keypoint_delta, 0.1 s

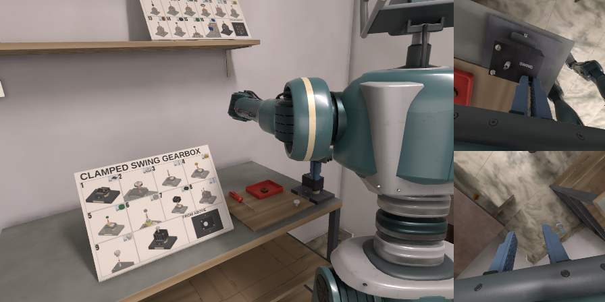R 617 351 912, 0 100 -1, -100 0 3, 40. L 317 432 976, 0 100 1, 61 1 -79, 6. Base. Camera 530, -2 30 95, 100 6 0

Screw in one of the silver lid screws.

R500500500500500500500500500 L499501500489500499514500501 B500500500
